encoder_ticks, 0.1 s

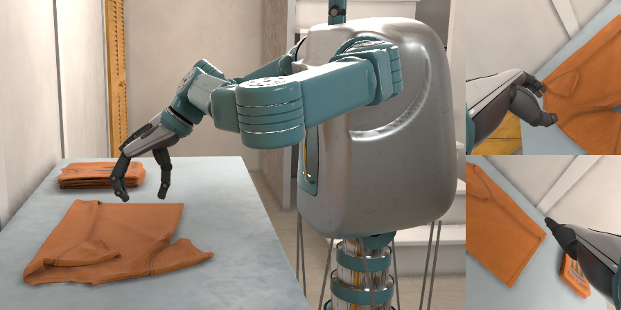R joints 59 50 -55 134 37 -94 66, 460 -192 916, 0 0 -100, 100 1 0, 28, tips 56 104 74, 27 141 100, 5 153 102. L joints 89 50 -86 127 45 -83 80, 487 176 927, 1 0 -100, -100 -1 -1, 54, tips 15 -15 124, 21 -86 126, 4 -82 125. Torso joints 262. Base. Camera 411 1287 1247, -8 -97 -22, -100 8 1
2718,2616,1418,3567,2469,979,2795,28,56,104,74,27,141,100,5,153,102,3058,2621,1068,3498,2562,1104,2953,54,15,-15,124,21,-86,126,4,-82,125,262,0,0,2048

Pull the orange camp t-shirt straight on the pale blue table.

2716,2632,1425,3566,2478,990,2787,29,56,104,75,27,143,97,4,153,102,3057,2625,1067,3512,2567,1100,2955,38,15,-21,123,21,-78,125,4,-79,125,262,0,0,2048
